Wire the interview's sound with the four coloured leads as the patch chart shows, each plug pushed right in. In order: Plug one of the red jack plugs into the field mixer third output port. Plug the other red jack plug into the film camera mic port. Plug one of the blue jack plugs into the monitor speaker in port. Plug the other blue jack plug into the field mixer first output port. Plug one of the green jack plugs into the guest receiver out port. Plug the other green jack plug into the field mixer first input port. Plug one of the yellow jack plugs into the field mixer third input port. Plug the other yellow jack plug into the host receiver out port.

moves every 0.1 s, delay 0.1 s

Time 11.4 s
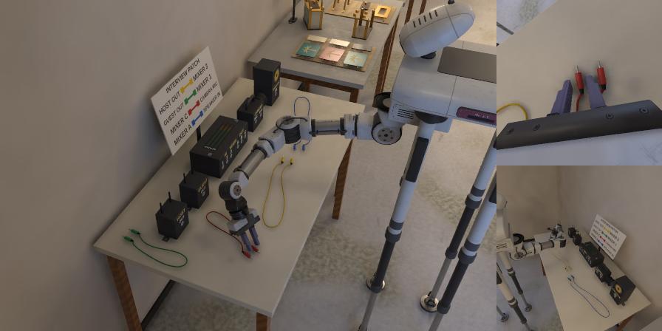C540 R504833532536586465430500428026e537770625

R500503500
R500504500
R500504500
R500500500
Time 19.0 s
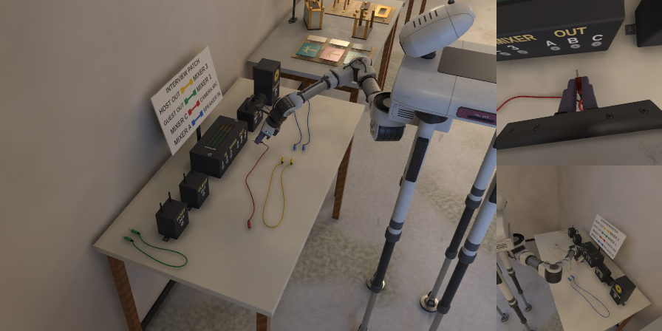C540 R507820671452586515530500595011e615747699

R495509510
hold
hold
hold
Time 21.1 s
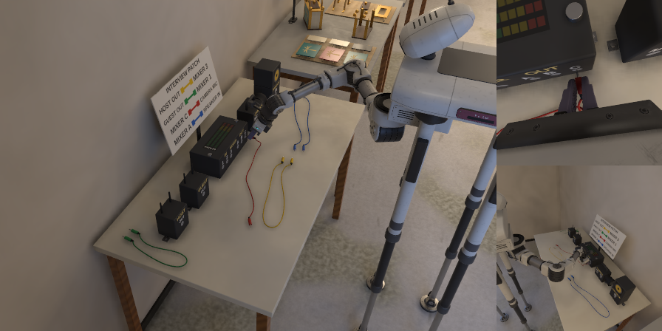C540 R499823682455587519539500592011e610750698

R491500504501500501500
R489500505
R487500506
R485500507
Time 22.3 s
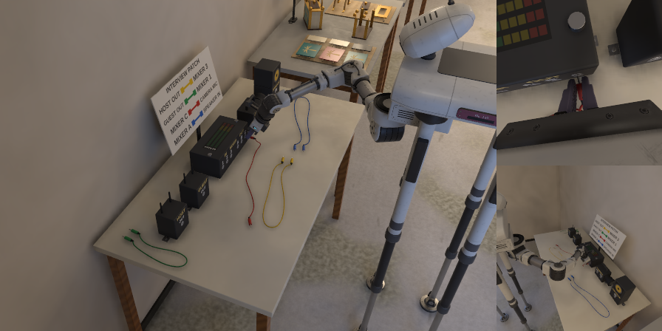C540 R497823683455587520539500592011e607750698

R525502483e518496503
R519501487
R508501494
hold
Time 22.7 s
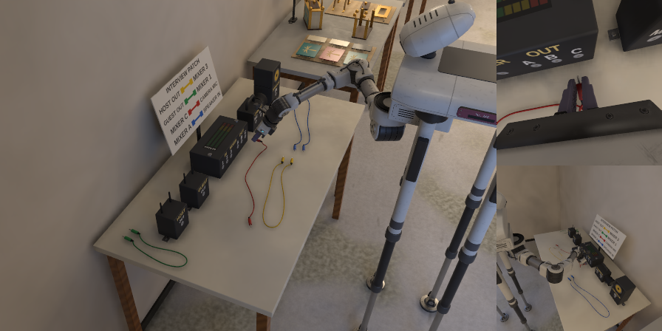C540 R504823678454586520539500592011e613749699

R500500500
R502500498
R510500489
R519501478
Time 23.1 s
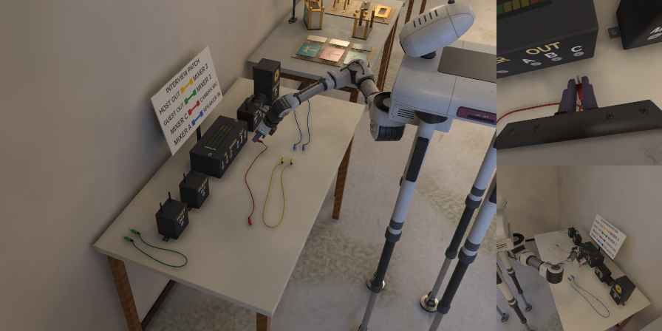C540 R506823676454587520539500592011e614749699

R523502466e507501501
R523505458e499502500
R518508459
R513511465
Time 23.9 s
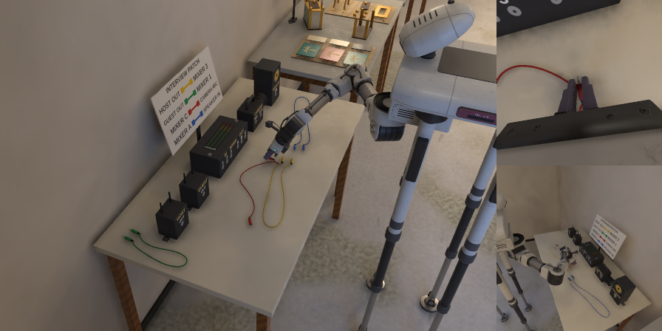C540 R517830654454586520540500592011e612755699

hold
R500500500
hold
R500502500
R500503500
R500504500
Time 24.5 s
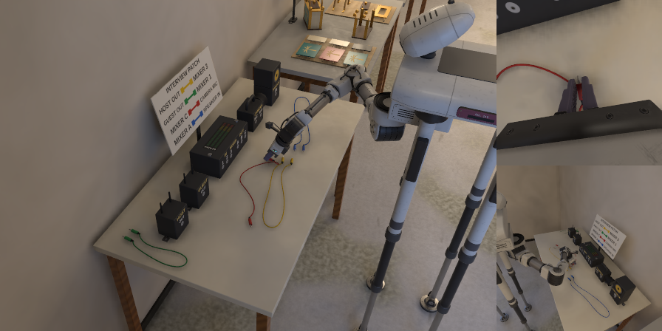C540 R517831654454586520539500592011e612756699

R500504500
R500505500
R500504500e497499499
R500504500
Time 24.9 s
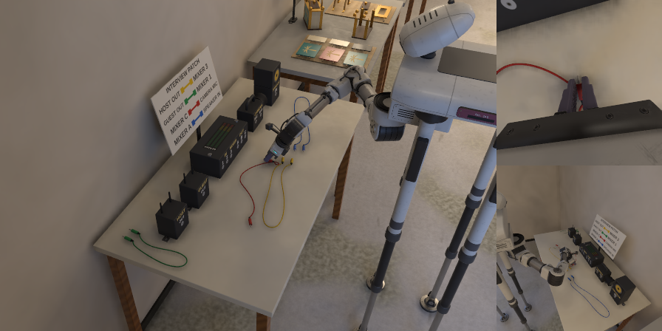C540 R517832654454586520539500592011e612757699

R500500500e500501500
Re501503500
hold
hold
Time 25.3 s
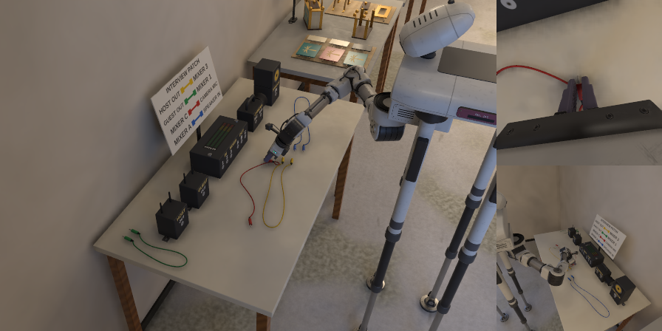C540 R517832654454586520539500592011e612757698

hold
hold
R500500500500500500515
hold
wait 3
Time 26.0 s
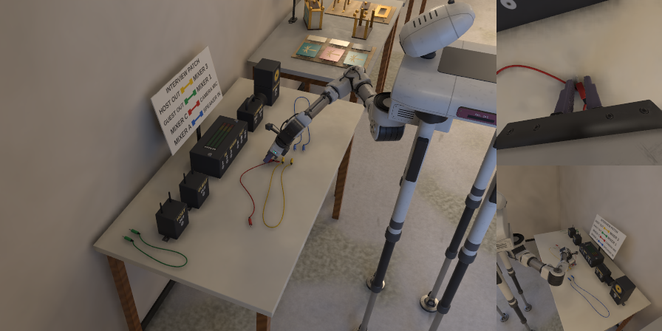C540 R517832654454586520540500592026e612757698

hold
R500498500
R500492500
R500486500
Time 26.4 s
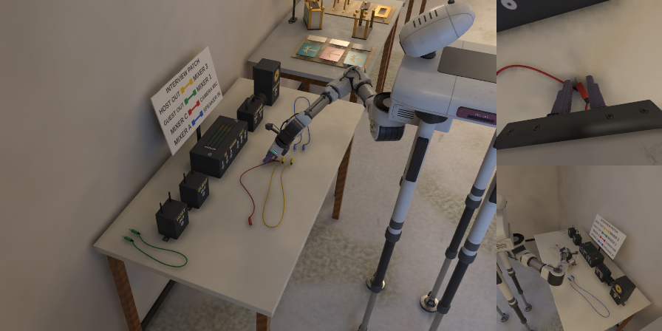C540 R517831654454586520539500592026e612757699

R500483501
R500485501
R500491500
hold
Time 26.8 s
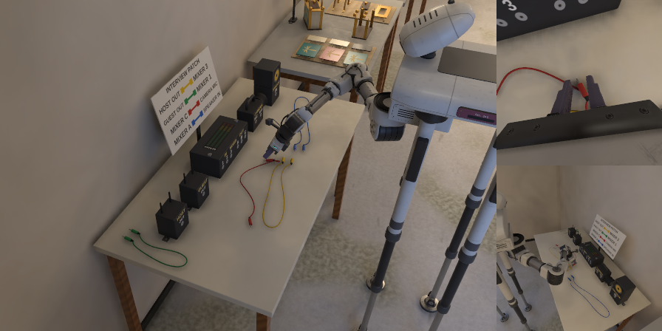C540 R517826654454586520539500592026e613754699

hold
R502497500500490500500
R504495499500481500500e520485502
R505496499500476500500
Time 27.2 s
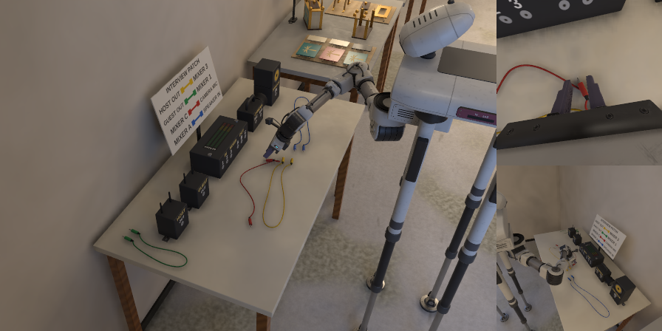C540 R518824654452586514527500596026e616751699

R505501498499476500500
R504505499499480500500
R503507500500486500500
R502506500500493500500
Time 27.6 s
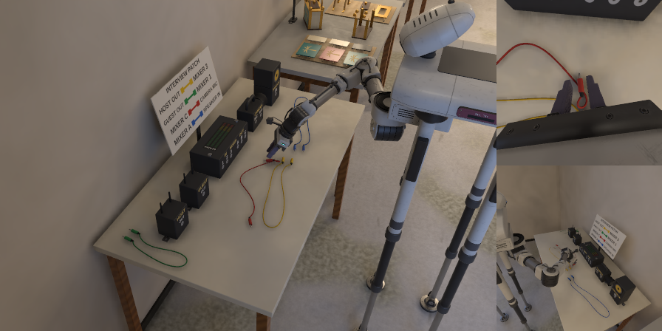C540 R520825653450587501501500600026e622748699

hold
hold
hold
R499504499500505500500
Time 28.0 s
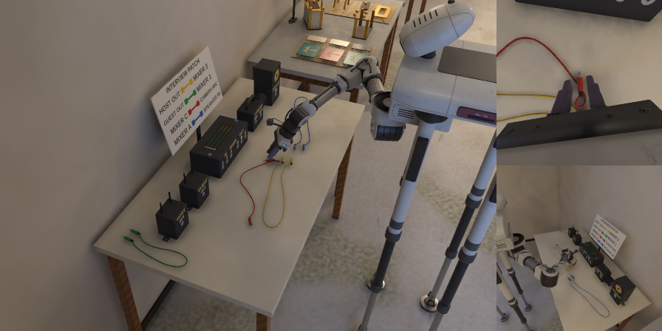C540 R520826653450587499498500600026e623748699

R499509498500509500500
R499512498500508500500
R500511499e495507500
R500509500500502500500
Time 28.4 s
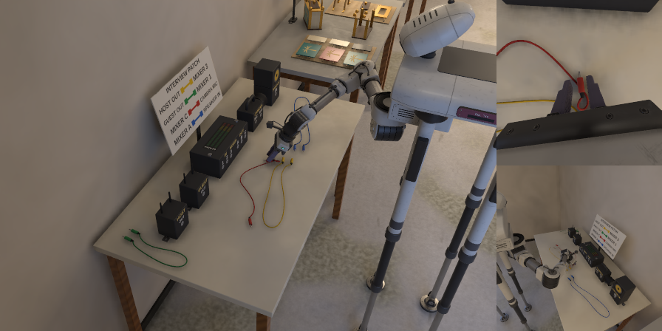C540 R520830653450587503507500600026e621752699

R500507500
R500505500
hold
hold
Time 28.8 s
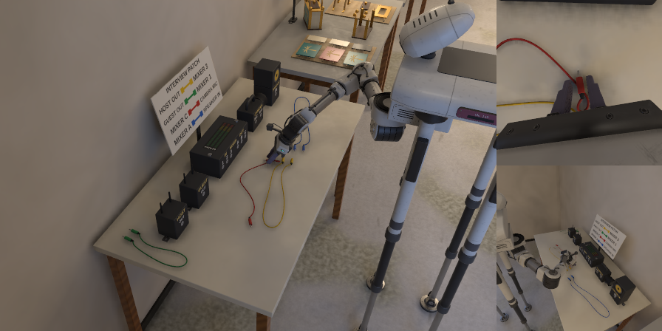C540 R520832653450587504508500600026e620754699

R500500500500500500474
hold
hold
hold
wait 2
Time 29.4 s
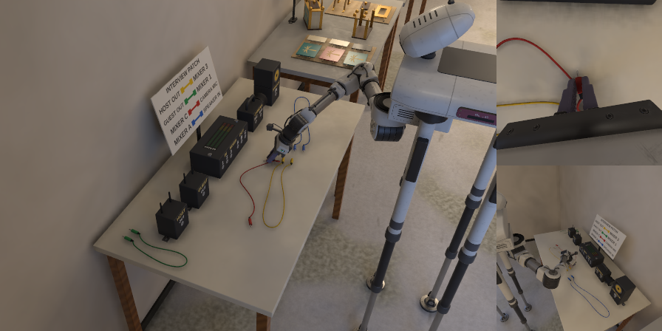C540 R520832653450587504508500600011e620754699

hold
hold
R500491500
R499481502
R495474511501504500500
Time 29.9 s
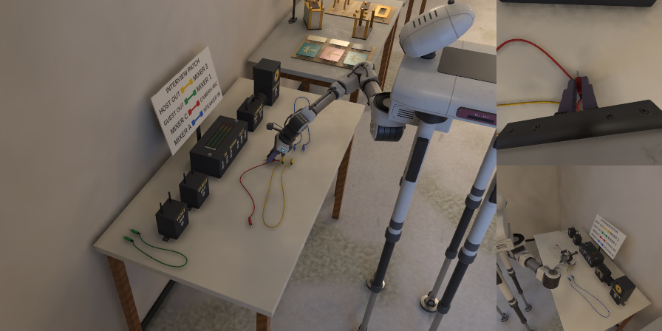C540 R519829653450587504508500600011e621751699

R489474521500509500500
R482477535500515500500e493485498
R476483544500518500500e490489499
R474492543500517500500e485498499
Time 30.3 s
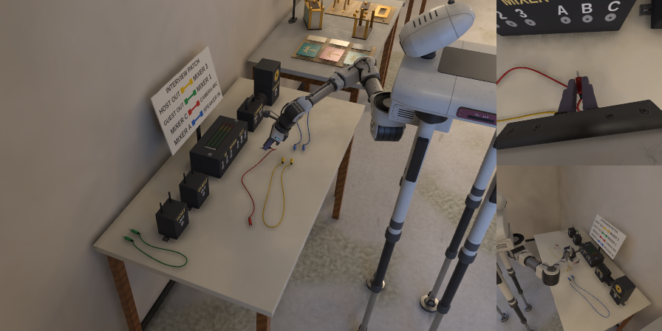C540 R514820663452587511523500597011e620747699

R476501535500513500500e484504499
R482508524501508500500
R487510514501505500500
R493507506
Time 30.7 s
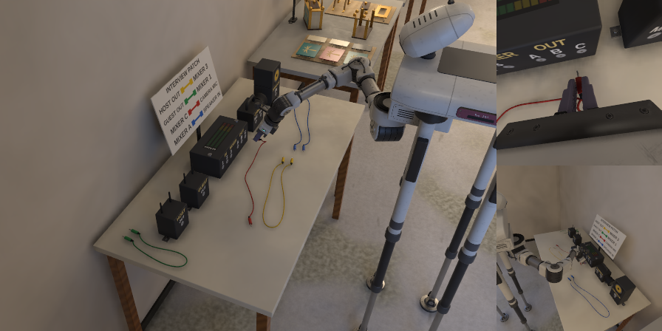C540 R505822677454587519539500592011e613748698

R497503502
hold
hold
R512501489
R523502477
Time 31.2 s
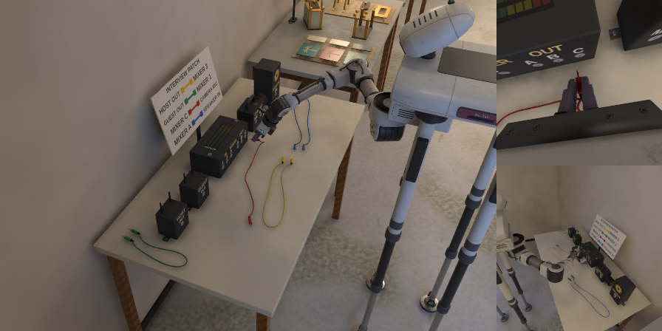C540 R504823677454587520540500592011e613749699

R530504465e513501502
R530506458e506503501
R526510459e499507500
R520514465e494510500
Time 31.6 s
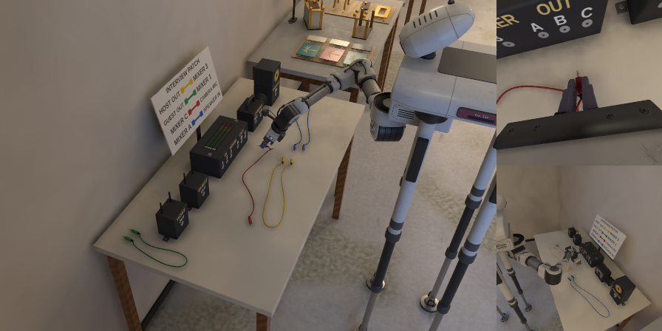C540 R516824662454587520540500592011e616751699

R512516476
R507515486
R503511494
hold
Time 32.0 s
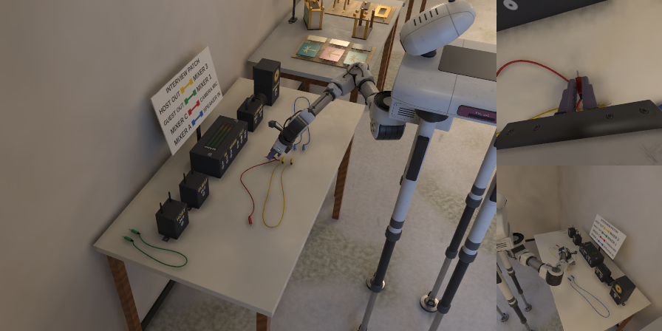C540 R521830654454587520540500592011e614754699

hold
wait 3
R500500501
hold
hold
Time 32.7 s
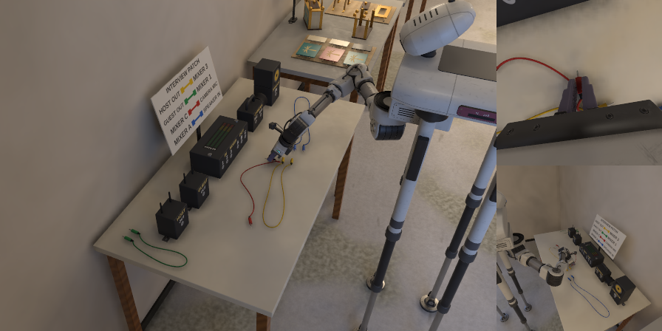C540 R521831654454587520540500592011e614755699

hold
R500501500
R500503500
R500504500
R499504500
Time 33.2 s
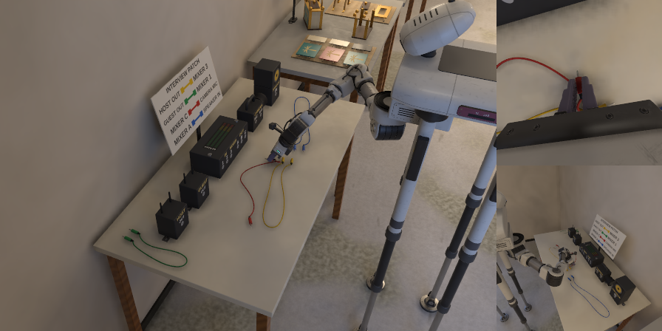C540 R521831654454587520540500592011e614755699

R499504500
R500504500
R500504500
R500500500
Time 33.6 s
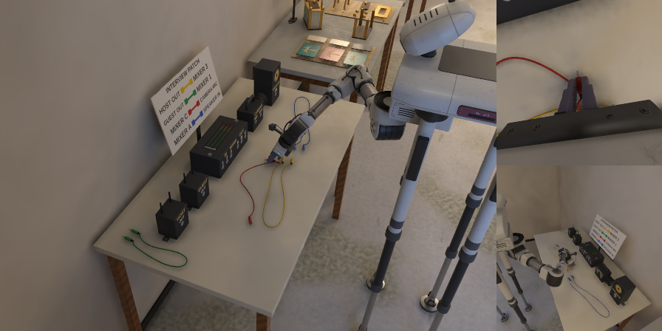C540 R521832654454586520540500592011e614757699

hold
hold
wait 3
R500500500500500500515
hold
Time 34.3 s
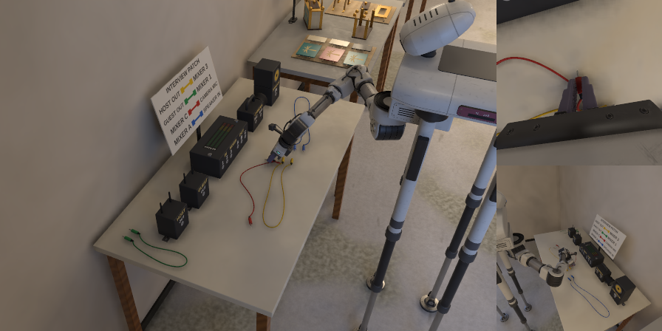C540 R521832654454587520540500592011e614757699

hold
hold
hold
hold
R500496500
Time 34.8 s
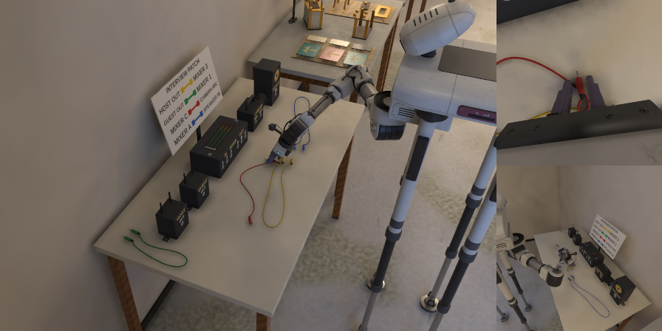C540 R521832654454587520540500592026e614757699

R500490500
R500485500
R500483500
R500486500
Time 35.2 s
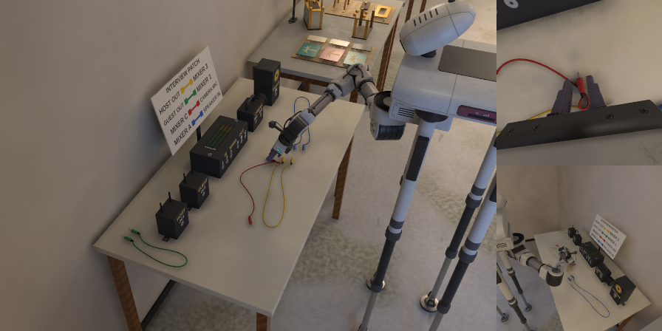C540 R521827654454587520540500592026e615754699

hold
R500498500
hold
hold
R501506500500497500500
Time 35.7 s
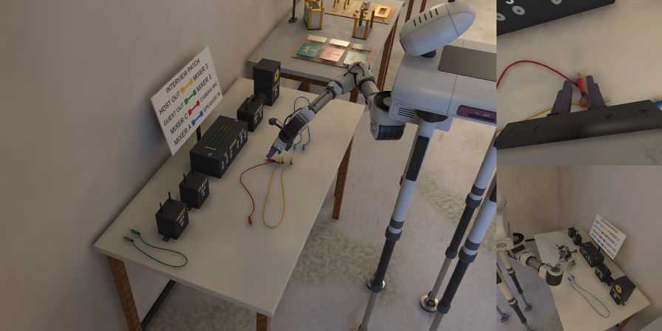C540 R521825654454587520540500592026e615753699

R501511500500495500500
R501513500500495500500
R500512500
R500511500
